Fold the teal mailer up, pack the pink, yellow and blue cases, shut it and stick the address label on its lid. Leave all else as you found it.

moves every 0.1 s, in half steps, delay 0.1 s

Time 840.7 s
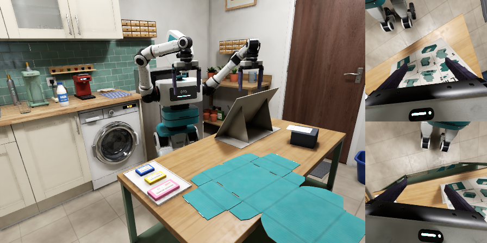C519 R502557544500600500594500533128e438506579 L600561573500600500594500533128e598516644

hold
R500496500 L500496500
R500486500e500486500 L500486500e500486500
R500474500e500472500 L500474500e500472500
R500462500e500462500 L500462500e500462500
R500454500e502460500 L500452500e498458498
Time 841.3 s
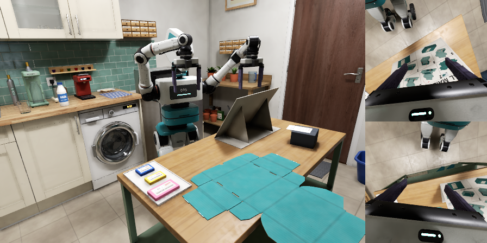C519 R502551544500600500594500533128e438501579 L600556573500600500594500533128e598511644

R500450500e502458500 L500450500e496456498
R500454500e502458500 L500456500e498458498
R500460500e500458500 L500460500e500460500
R500462500e500458500 L500460500e500460500
R500460500e500460500 L500460500e500460500
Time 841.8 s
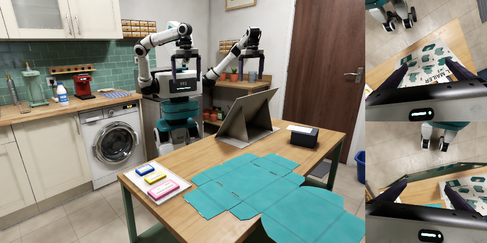C519 R502540544500600500594500533128e439492579 L600545573500600500594500533128e598501644

R500458500e500460500 L500460500e500460500
R500460500e500460500 L500460500e500460500
R500462500e500460500 L500460500e500460500
R500462500e500460500 L500460500e500460500
R500462500e500460500 L500462500e500460500
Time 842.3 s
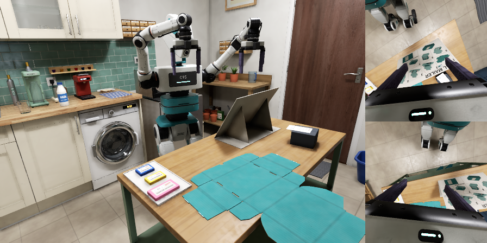C519 R502528544500600500594500533128e439479579 L600532573500600500594500533128e598488644

R500460500e500460500 L500462500e500460500
R500462500e498460498 L500464500e502460502
R500470500e496458498 L500470500e504462504
R500484500e496472498 L500482500e504474504
hold
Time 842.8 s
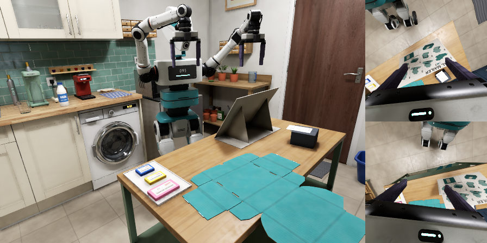C519 R502519544500600500594500533128e438470579 L600524573500600500594500533128e598480644

hold
hold
hold
hold
B500500498
L500500500 B500500493
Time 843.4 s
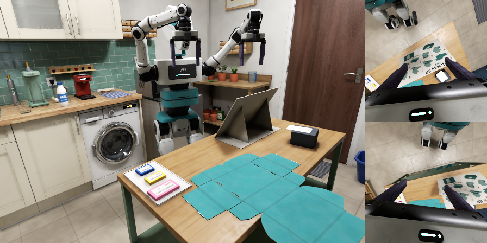C519 R502519544500600500594500533128e438469579 L600524573500600500594500533128e598478644

B500500484
B500500475
R498500498 L498500498 B500500466
B500500457
R498500500 B500500450
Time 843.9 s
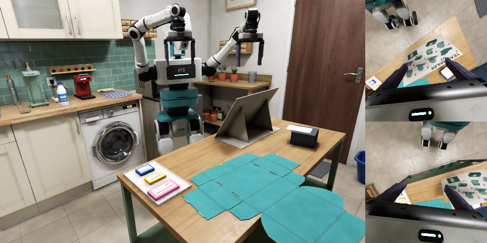C519 R493519542500600500597500524128e433469582 L593524563500600500597500524128e598478636

B500500443
B500500437
R498498500 L498498498 B500500431
B500500427
B500500423
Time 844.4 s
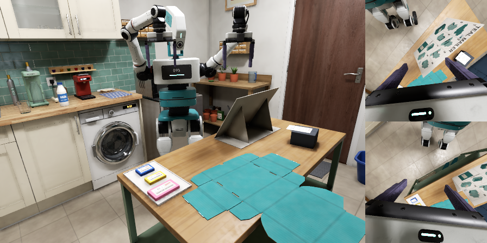C519 R463519544500600500600500498128e415469600 L565524537500600500600500498128e588478605

B500500421
L500500500 B500500419
B500500418
B500500419
B500500421
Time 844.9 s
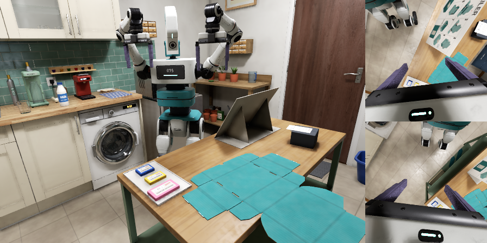C519 R432519556500600500595500468128e403469623 L526524519500600500595500468128e569478576

B500500423
B500500426
B500500431
B500500437
L502500500 B500500443
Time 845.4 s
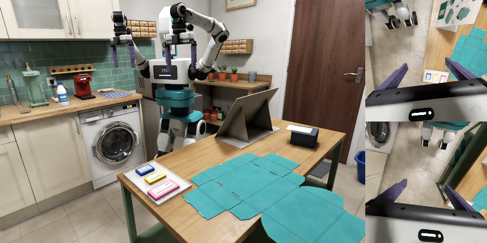C519 R410519572500600500584500446128e398469643 L492524513500600500584500445128e550478560

B500500449
L502500500 B500500457
B500500465
R502500498 L502500500 B500500474
B500500483
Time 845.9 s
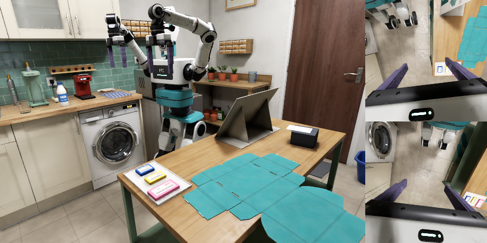C519 R397519586500600500574500432128e398469659 L469524514500600500574500432128e532478549

R502500498 L504500500 B500500492
B504500498
B514500500
B528500500
B540500499
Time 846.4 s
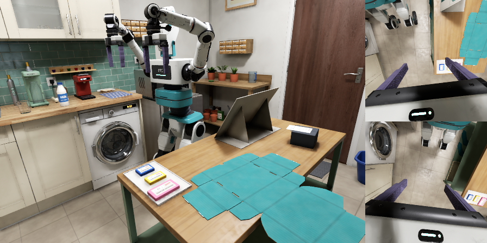C519 R394518586500600500572500431128e397469659 L464523512500600500572500431128e528478546

B550500499
B557500499
B562500499
B563500499
B561500499
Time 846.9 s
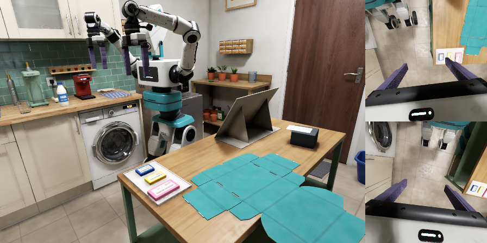C519 R370519562500600500572500430128e373469635 L440524487500600500572500430128e504478521

L500500500 B557500499
B550500499
B540500499
B528500499
B515500500
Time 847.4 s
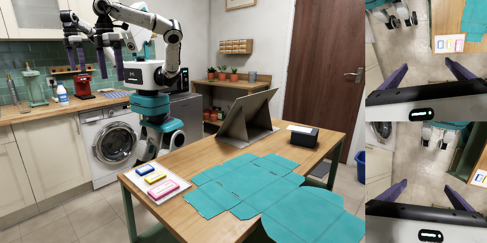C519 R352519544500600500572500430128e355469617 L422524469500600500571500430128e486478503

hold
hold
hold
hold
R498502498
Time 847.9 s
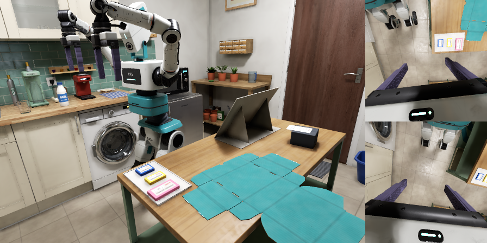C519 R352519544500600500572500430128e355469617 L422524469500600500571500430128e485478503

hold
hold
R492508488496528500460e494504498 L500500500500500500460
R483516477492556502460e490506498 L500500500500500500460
R479520473490568502460e488508498 L500500500500500500460
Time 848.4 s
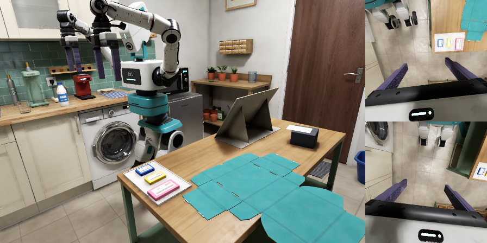C519 R350521541499600497556498417128e354470616 L422524469500600500571500430127e485478503

R479520473488568502500e488508498 L500500500500500500460
R479526473488566500500e482512499 L500500500500500500460
R479532473488566498460e484510499 L500500500500500500460
R479536473488568498460e482512499 L500500500500500500460
R481538473488568496460 L500500500500500500460
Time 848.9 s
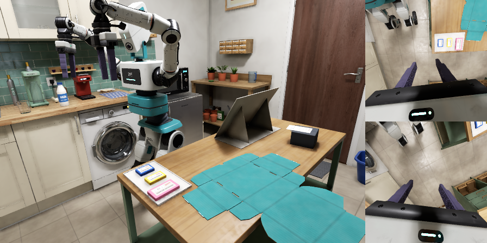C519 R345527534495599490502490401088e351472616 L422524469500600500572500430054e485479503

R481542473486566497460e486510499 L500500500500500500460
R479546473484566495500e484510501 L500500500500500500474
R479550473484566493460e486510499
R479552473484566493460e484514495
R481556473484566493460e484514493
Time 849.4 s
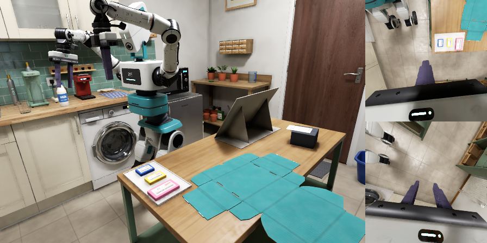C519 R339541526490598480438479425046e346476615 L422524469500600500572500430000e485479503

R481558473484566491460e480518491
R479560473484564489475e476524491
R479564473481564487500e478526489
R479566473481564487500e480526489
R481566473481564487500e479528485
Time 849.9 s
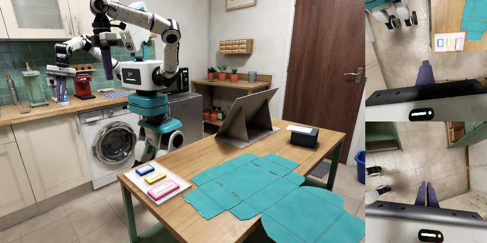C519 R334557519487595473406479472000e341480612 L422524469500600500572500430000e485478503

R481570473479564485500e473536485
R479574473479564485500e469544485
R479576473479564483500e471548483
R481576473477564483500e477546481
R481580473477562481500e477550481
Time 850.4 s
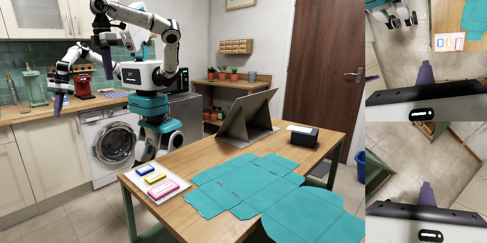C519 R328577512482592466406494533000e334491607 L422524469500600500572500430000e485478503

R481582473477560479500e475558479
R479584473477562479500e477562479
R481578475477558481500e479566481
R487548484486536489500
hold
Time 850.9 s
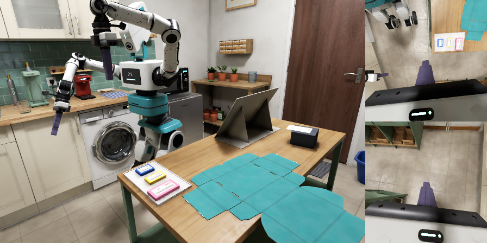C519 R323598505478588459437519575000e328507601 L422524469500600500572500430000e485478503

R500498500
R502500500500500500500
R500500500
hold
L506502498498496500500
L512502494496492498500
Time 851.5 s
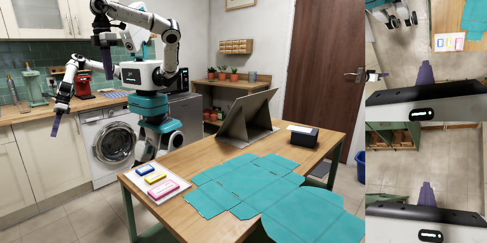C519 R323599505477588458439521576000e328509601 L422524469500600500572500430000e486478503

L518502489496490498500
L524504489494486498500
L532506487492482498500
L537506485492480498500
L541508482490476500500
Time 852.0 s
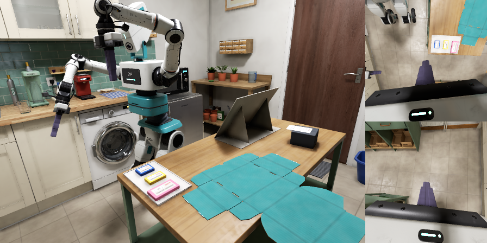C519 R323599505477588458439521576000e328509601 L427525466502600495579495439000e490478503

L545514480488474500500
L549516480488472500500
L551518478488468502500
L551524478488466504500
L551532478488468508500e556520512
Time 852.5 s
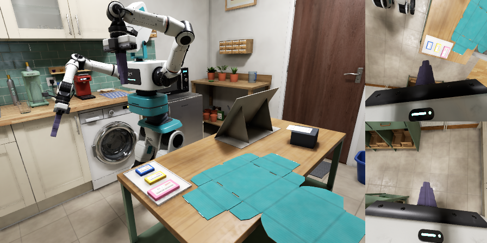C519 R323599505477588458439521576000e328509601 L441529460503599484593491465000e505482506

L545540476490468512500e560530510
L535546477493470520500e562542504
L521554475497476526500e560554498
L503558476501482530500e554562492
L485560475505488534500e546570488
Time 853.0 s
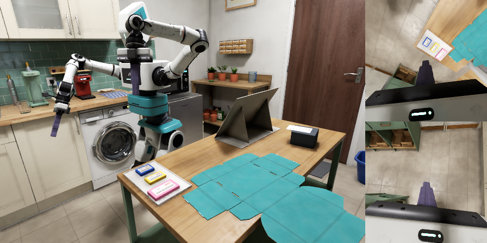C519 R323599505477588458439521576000e328509601 L450540454493597478599505489000e518491507

L469560475508492540500e539578484
L457558474508496542500e533584483
L445556474508498544500e525588481
L435556476510500546500e517594481
L425552479510500548500e507600480
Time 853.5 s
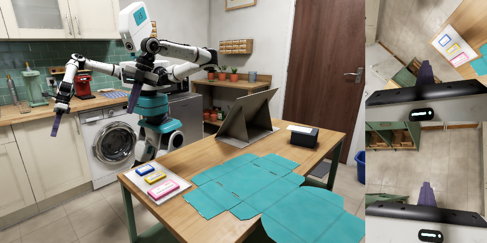C519 R323599505477588458439521576000e328509601 L441556448459590483591541498000e528512502

L415548483508500550500e501604478
L405544486508500550500e487604482
L393540488506500548500e475604481
L383542486502496546500e465602483
L371536483494494546500e453596484
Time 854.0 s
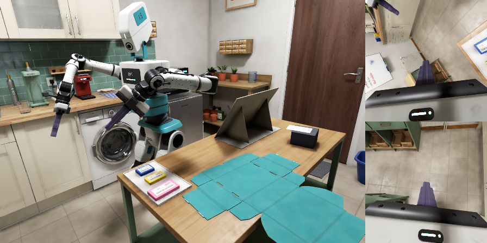C519 R323599505477588458439520576000e328509601 L414571443421560490560580503000e524546496

L371530483488492541500e445578482
L381522485479492533500e445554482
L392510492471494527500e447540484
L400500500465496523500e447528484
L402490512459498522500e447518482
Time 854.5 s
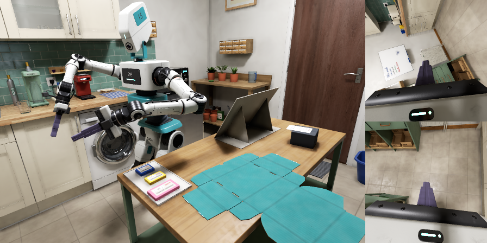C519 R323599505477588458439520576000e328509601 L381576440407529479531594490000e508562491

L405482528451502520500e445510480
L404472550443510516500e441502478
L405464568432518511500e437492478
L411464581424522505500e437486478
L421470589422524501500e439480480
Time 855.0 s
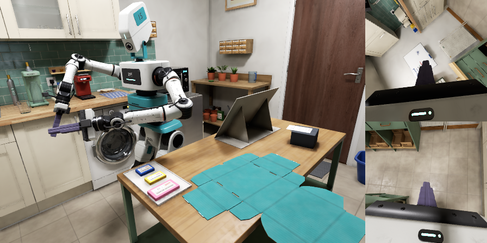C519 R323599505477588458439520576000e328509601 L356570451402504479515583446000e494562486

L433476591422526499500e445474482
L441484592422528499500e449470484
L450494594424528497500e453466486
L457502592424528497500e455464488
L465510587424528497500e458462490
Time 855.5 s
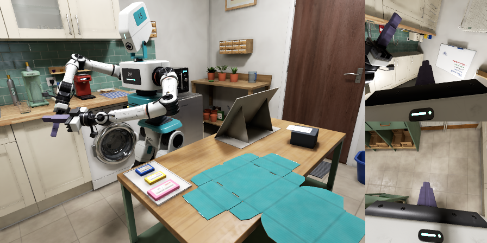C519 R323599505477588458439520576000e328509601 L338564476400497504495524403000e479556482

L473520583424530497500e458458492
L481528575424532497500e462456493
L489536566424532495500e464456495
L494544556426532495500
L500548542428530495500
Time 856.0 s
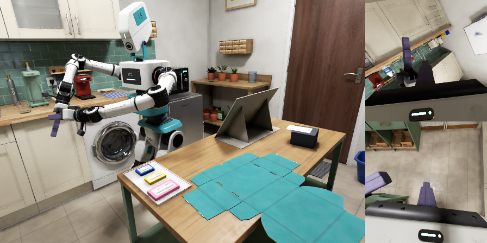C519 R323599505477588458439520576000e328509601 L331570498405512530468456416000e468546480

L507552528430530493500
L513554516432530491500e470450501
L514554501434528491500e474454505
L518554489438528488500e476454507
L521548477440526488500e476456507
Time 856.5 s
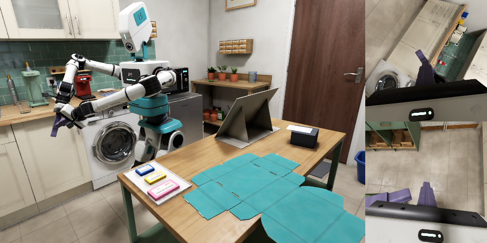C519 R323599505477588458439520576000e328509601 L333585504417542538447420472000e460533480

L525544469442526488500e480452509
L527542463443524486500e478454511
L526536453447522484500e482460511
L526528449449520484500
L528522447453520486500
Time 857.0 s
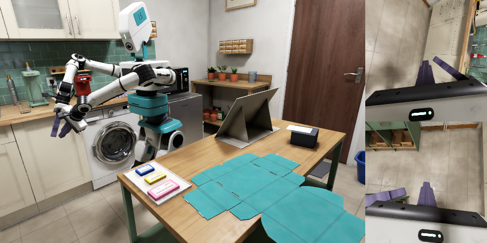C519 R323599505477588458439520576000e328509601 L340596495432569526437427529000e455521482

L528518447457518484500
L528512443459514484500e487466515
R500500500 L526506445461512485500
L524502447467512487500
L520496451472510489500
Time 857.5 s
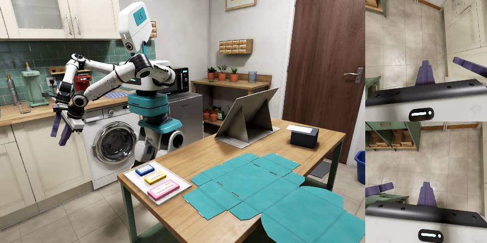C519 R323599505477588458439520576000e328509601 L348600479446584503437458565000e451510486

L518496457476508489500
L515494465480506491500
L513496471484504493500
L509496480488502494500
L506498488
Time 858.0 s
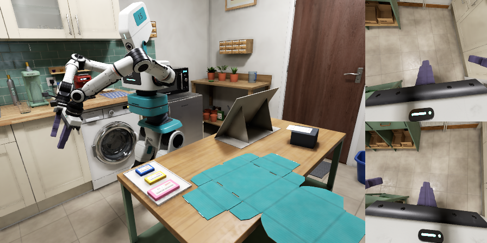C519 R323599505477588458439520576000e328509601 L352599469453588489439477576000e449506489

hold
L500500498500500500500
hold
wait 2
B500500502
B502500508
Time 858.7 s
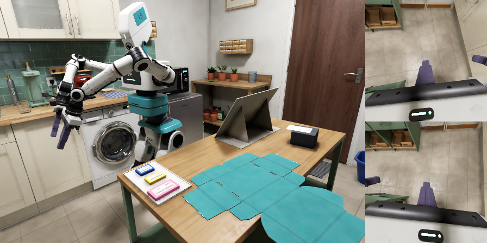C519 R323599505477588458439520576000e328509601 L353599468454588487439479576000e450506489

B504500516
B507500524
R502500498 L502500498 B509500531
B511500537
B513501544
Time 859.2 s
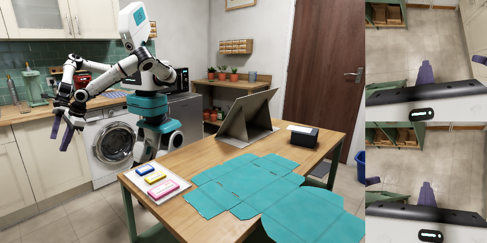C519 R330599493481588456433521571000e326509587 L362599458455588484433479571000e459506487

L502500500 B515501551
B516501556
R502500498 B518501561
L500500500 B519501567
B520501571
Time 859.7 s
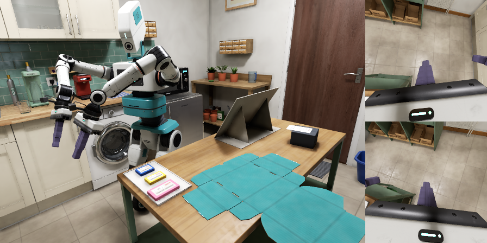C519 R348599468489588454421520558000e327509562 L386599440459588476421479557000e474505486

B522502575
B523502578
B523502580
L502500500 B523501582
B524502583
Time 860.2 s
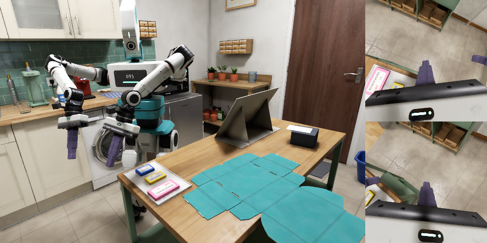C519 R385599437503588453408520533000e338509522 L429599422467588465408479532000e500506491

B524502584
B524502583
R502500500 B524502582
B523502581
R500500500500498498500 B522501579
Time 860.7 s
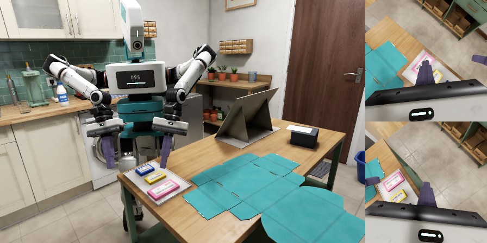C519 R438599416519588456402520499000e368509476 L485599417481588456402479499000e531506508

B522501576
B521501572
B520501567
B518501563
L498500500 B517501558
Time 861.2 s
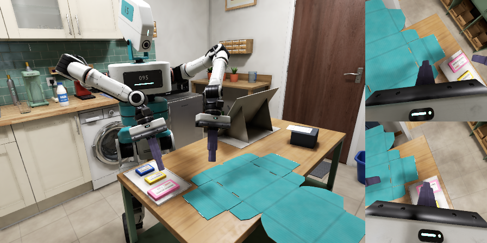C519 R483599413531588464406521472000e398509452 L529599427494588453406479473000e547506526

B515501552
B513501546
R498500500 B511501540
L498498500 B509500533
R498500498 B507500525
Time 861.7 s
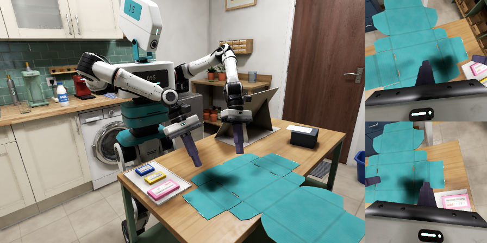C519 R511599418536588469412521457000e417509443 L553599438502588452412479457000e554506538

R498500498500502500500 L498500498 B506500518
R498500498 L498500498 B504500510
hold
hold
R498498500
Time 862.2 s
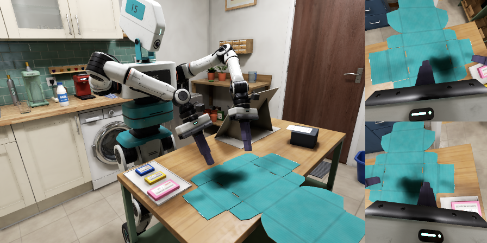C519 R520599420538588471415521452000e425509440 L561599443505588453415479452000e556506542

hold
hold
hold
R530528507498496500500 L520528507498496498500e512522506
R562556512496492498500 L541556514498492498500e524546509
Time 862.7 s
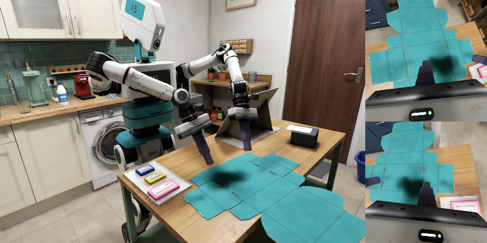C519 R522601420538588471415521451000e428511441 L562601443506588452415479451000e557507542

R579570515496492498500 L553572518498490498500e529558515
R575568513496492498500 L551566514496490498500e527560515
R552566506498494498500 L534564507496492498500e520562509
R532562499498496498500 L524562499e514566501
R516550495 L512550498e508552500
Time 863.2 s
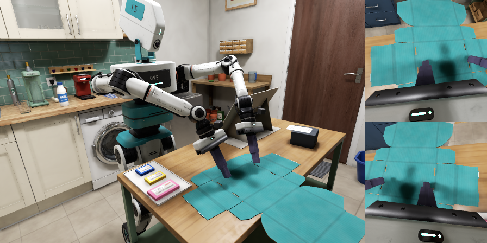C519 R537617422540587471418520446000e442524445 L573617446510587451419479446000e562520545

R506534498500496498500 L504534502500496500500e504532502
R504516498500486498500 L493516514498486500500e502502504
R506512498500478500500 L485514527500478500500e502490506
R506512496500484500500 L485514523504484500500e502496506
L490516512504492502500
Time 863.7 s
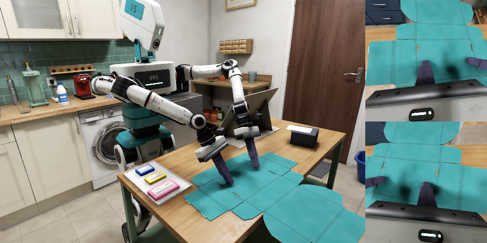C519 R539622422544586476425521437000e443531445 L572622448517585451424479438000e564526546

R502512498500498500500
L494514506
hold
R500510498 L494512506
R500502498e500496500 L494502506e500492500
R500484498e502480502 L494486506e500474500
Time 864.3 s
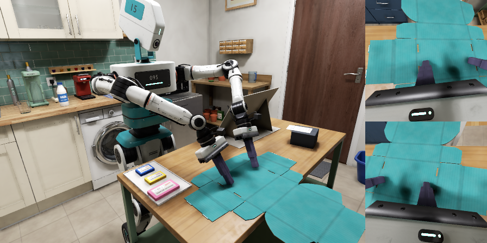C519 R539622422545586476426521436000e442531445 L572622449518586451426479436000e564526546

R500466498e502466500 L496468504e500462500
R500458500e502458500 L498456500e500458498
R500468500e502466502 L500468500e500466498
R500484500 L500484500e500484498
Le500496500
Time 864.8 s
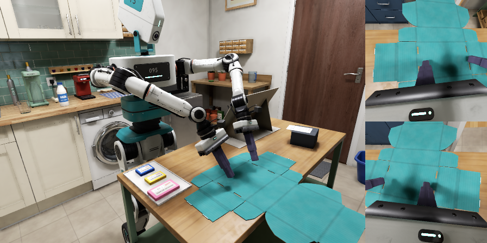C519 R539614422545586476426521436000e442523445 L572614450517586452426479436000e564517546

R500500500 L500500500
hold
hold
R476500499502500506540 L505500522514504507540e506512512
R454498500502502512540 L512502544529508513540e507514514
